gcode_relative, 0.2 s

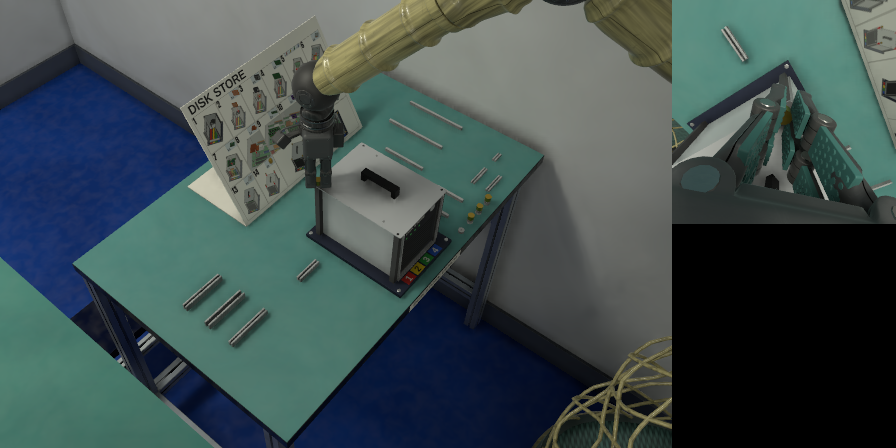R 830 -314 189, 1 0 -100, 15 -99 0, 9. Base. Camera 699 627 1187, 6 -63 -77, -99 -10 0

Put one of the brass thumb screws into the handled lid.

G91 G1 X0.8 Y-0.1 Z1.2 A0.0 B0.0 C-8.5 S8.4
